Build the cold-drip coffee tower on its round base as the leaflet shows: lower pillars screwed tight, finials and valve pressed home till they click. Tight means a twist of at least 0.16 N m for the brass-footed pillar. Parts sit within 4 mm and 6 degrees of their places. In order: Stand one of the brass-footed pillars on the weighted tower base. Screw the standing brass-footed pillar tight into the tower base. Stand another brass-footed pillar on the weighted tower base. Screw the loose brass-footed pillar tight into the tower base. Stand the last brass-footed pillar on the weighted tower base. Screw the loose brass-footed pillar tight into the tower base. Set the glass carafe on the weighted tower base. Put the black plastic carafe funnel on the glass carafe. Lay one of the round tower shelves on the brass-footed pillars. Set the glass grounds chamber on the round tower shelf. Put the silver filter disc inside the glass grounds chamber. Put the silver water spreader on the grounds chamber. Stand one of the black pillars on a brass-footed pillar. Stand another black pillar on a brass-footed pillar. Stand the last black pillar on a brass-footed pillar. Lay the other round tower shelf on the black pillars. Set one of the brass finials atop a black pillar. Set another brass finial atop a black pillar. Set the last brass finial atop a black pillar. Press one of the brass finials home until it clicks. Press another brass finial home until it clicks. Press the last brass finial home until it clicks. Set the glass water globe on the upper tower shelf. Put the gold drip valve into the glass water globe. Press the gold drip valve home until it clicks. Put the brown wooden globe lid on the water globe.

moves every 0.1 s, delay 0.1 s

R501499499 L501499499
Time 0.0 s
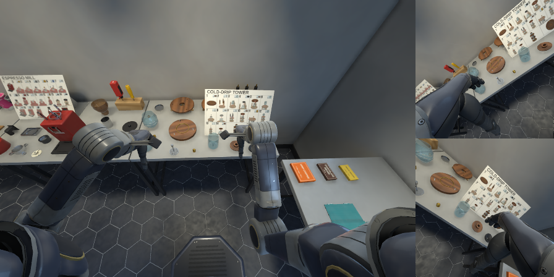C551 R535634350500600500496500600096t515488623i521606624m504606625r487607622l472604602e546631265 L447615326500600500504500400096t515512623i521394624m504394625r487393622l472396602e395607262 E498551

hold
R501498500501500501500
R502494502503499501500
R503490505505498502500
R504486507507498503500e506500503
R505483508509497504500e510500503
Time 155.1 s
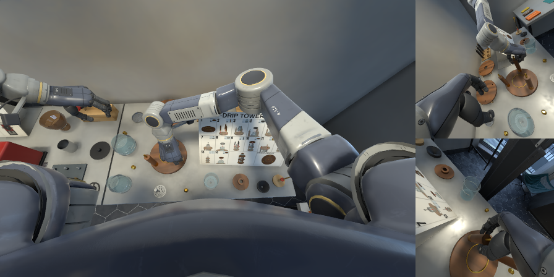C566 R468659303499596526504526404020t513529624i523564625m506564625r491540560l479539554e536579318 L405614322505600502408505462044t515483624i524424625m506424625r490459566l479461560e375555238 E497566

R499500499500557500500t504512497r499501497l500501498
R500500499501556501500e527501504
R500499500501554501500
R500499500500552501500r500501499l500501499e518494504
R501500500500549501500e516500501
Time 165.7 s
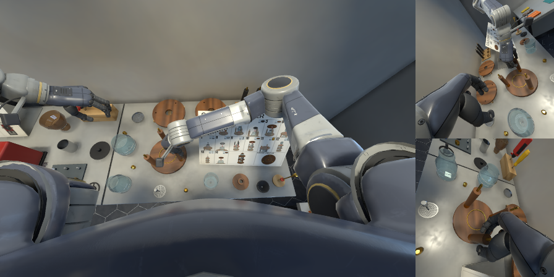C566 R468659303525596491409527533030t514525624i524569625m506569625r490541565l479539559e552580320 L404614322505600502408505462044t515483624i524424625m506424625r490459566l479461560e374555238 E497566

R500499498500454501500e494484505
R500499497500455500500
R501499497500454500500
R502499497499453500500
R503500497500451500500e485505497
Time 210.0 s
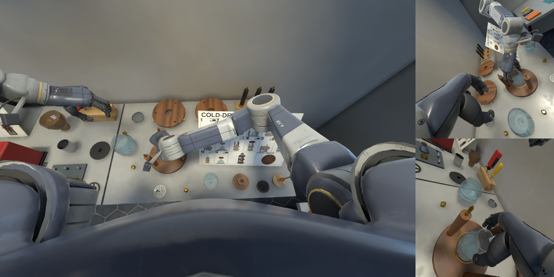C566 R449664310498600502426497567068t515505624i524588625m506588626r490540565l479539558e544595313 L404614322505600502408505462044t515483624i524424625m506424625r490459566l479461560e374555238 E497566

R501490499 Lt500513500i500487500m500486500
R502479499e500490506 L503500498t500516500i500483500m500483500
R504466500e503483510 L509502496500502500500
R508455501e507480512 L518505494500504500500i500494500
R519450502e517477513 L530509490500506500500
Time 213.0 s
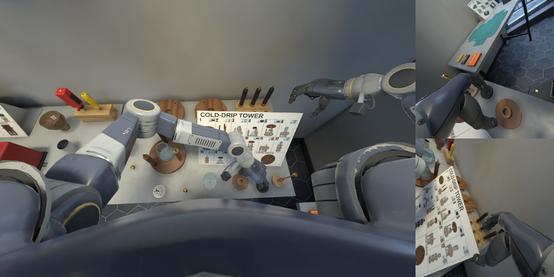C566 R588614332496600504432494573068t515505624i524588625m506588626r490540566l479539559e626565238 L553670274503600497420504560078t515499624i524407625m506406625r490459566l479461560e459596306 E497566

L540520487500508499500e548511477
L530517490500506498500e537508479
L518515495500504498500
L508514499
L502508500
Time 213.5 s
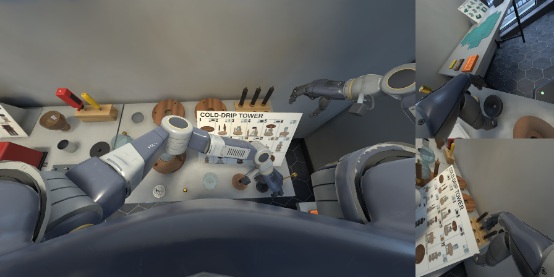C566 R588614333496600504432495573068t515505624i524588625m506588626r490540566l479539559e626565238 L567680270503600496426505567078t515499624i524407625m506406625r490459566l479461560e477601296 E497566

hold
hold
hold
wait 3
R497499498 L499499500
hold
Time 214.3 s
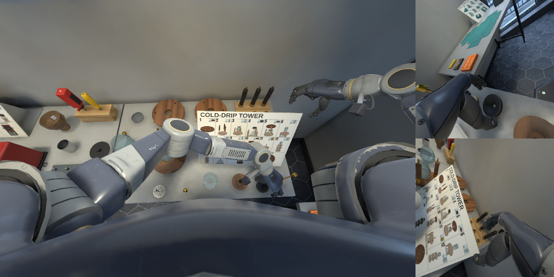C566 R588614333496600504432495573068t515505624i524588625m506588626r490540566l479539559e626565238 L567681270504600496426505567078t515499624i524407625m506406625r490459566l479461560e477602295 E497566

hold
hold
L499502500
L499505501
L499510500
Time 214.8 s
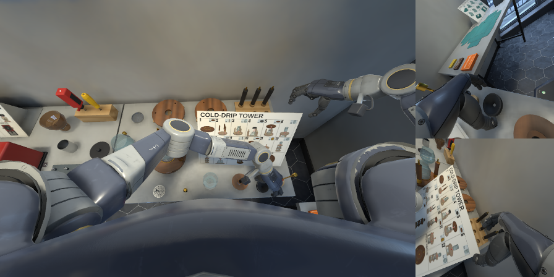C566 R588614332496600504432495573068t515505624i524588625m506588626r490540566l479539559e626565238 L567682271504600496426505567078t515499624i524407625m506406625r490459566l479461560e478602295 E497566

L499512499
R499500499 L499512498501500500500
L499509499
R499499499 L499505499
hold
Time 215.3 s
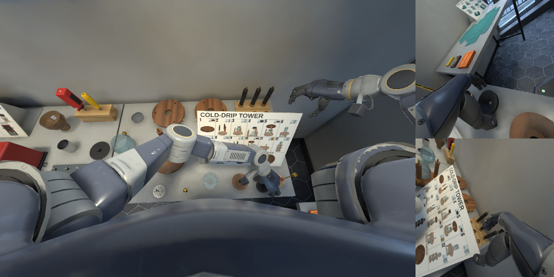C566 R588615332496600504432495573068t515505624i524588625m506588626r490540566l479539559e626565238 L567688271504600497426505567078t515499624i524407625m506406625r490459566l479461560e479604292 E497566

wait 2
Lt500492500i500505500m500505500
hold
Li500505500m500505500
Lt500494500i500505500m500505500
Lt500494500i500505500m500505500
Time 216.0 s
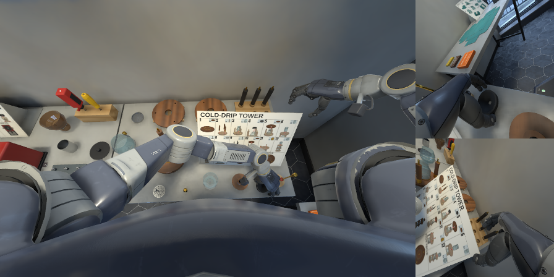C566 R588614332496600504432495573068t515505624i524588625m506588626r490540566l479539559e626565238 L567688271504600497426505567064t515491624i524412625m506412625r490459566l479461560e479604292 E497566

Li500505500m500505500
Lt500496500i500505500m500505500
Lt500496500i500505500m500505500
Li500505500m500505500
Lt500499500i500501500m500500501
Lt501495500i499502500m500501500r500500499l500500499
Lt501490499i499503499m500503499r500500497l501500497
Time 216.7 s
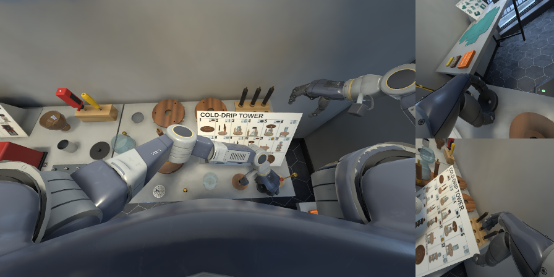C566 R588614332496600504432495573068t515505624i524588625m506588626r490540566l479539559e626565238 L567688271504600497426505567053t515487624i524419625m506419625r490459566l479461560e479604292 E497566

Lt501488499i499505500m500505499
Lr500500497
Lt501488499i500507500m500506499r500500497l501499497
hold
Lr500500497
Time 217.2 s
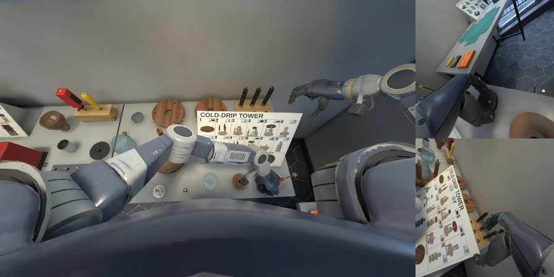C566 R588614332496600504432495573068t515505624i524588625m506588626r490540566l479539559e626565238 L567688271504600497426505567051t515485624i524419626m506419625r490460562l479461556e479604292 E497566

Lr500500497l500500498
hold
L499494499r500499497l500500498
L499486500
L497474500e493489515
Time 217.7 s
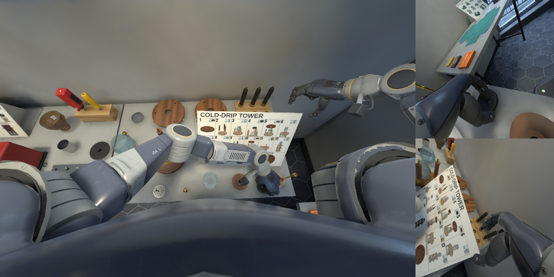C566 R588615332496600504432495573068t515505624i524588625m506588626r490540566l479539559e626565238 L567685271504600497426505567051t515485624i524419626m506419625r490459558l479460552e478603293 E497566

L493463501t500488499r499499499l500499499e488483522
L485456504e480481526
L475452507e471480528
L465454510r500499499l500499499e463480526
L458459513e456481522
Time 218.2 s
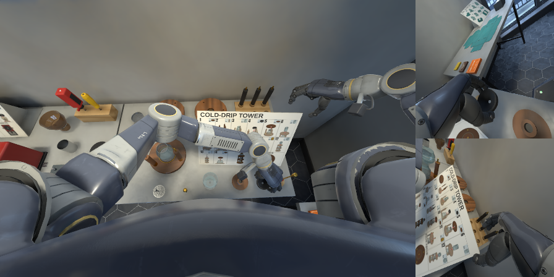C566 R588614332496600504432495573068t515505624i524588625m506588626r490540566l479539559e626565238 L559664273504600497426505567051t514485624i524419626m506419625r490458557l478459552e469595304 E497566

L453464514e452483517
L449469515e448486511
L447474516e446488505
L446478517e445488500
L444481518e445489494
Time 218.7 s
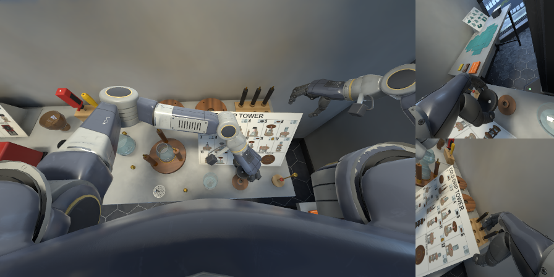C566 R588614332496600504432495573068t515505624i524588625m506588626r490540566l479539559e626565238 L530646283504600497426505567051t514485624i524419626m506419625r490457556l478458551e435585312 E497566

L443483518e445490488
L443486518e447489483
L443489518e449490478
L443490519e452490474
L442492519e456490471
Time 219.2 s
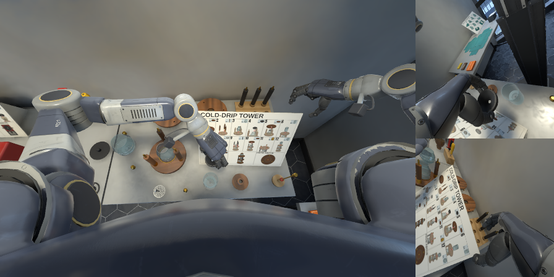C566 R588614332496600504432495573068t515505624i524588625m506588626r490540566l479539559e627565238 L500639293504600497426505567051t514485624i524419626m506419625r490457556l478458551e406580301 E497566

L441494519t502488498e461490469
L442496519e465490468
L442497520e471490469
L441499520e476491471
L444502519e482494475
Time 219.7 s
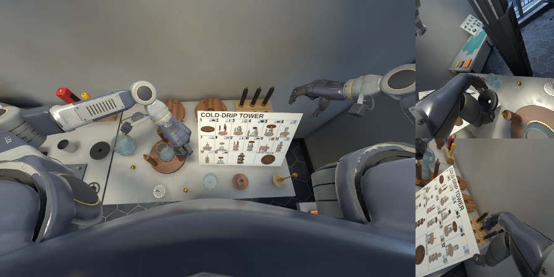C566 R588614332496600504432495573068t515505624i524588625m506588626r490540566l479539559e627565238 L468637303504600497426505567051t515485624i524419626m506419625r490457556l478458551e387575283 E497566

L450505517e487494481
L460508514
L472511510
L484518505
L493528502
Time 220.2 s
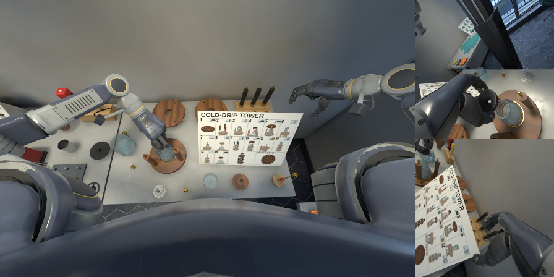C566 R588614332496600504432495573068t515505624i524588625m506588626r490540566l479539559e627565238 L449643310504600497426505567051t515485624i524419626m506419625r490457556l478458551e383575276 E497566

L498532500e506513503
L500528499
L500518499
hold
hold
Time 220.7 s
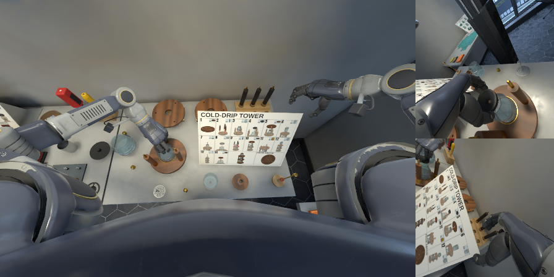C566 R588614332496600504432495573068t515505624i524588625m506588626r490540566l479539559e627565238 L449655310504600497426505567051t515485624i524419626m506419625r490457556l478458551e385580276 E497566

hold
L500501499
L499503499
L499505499
L500506499
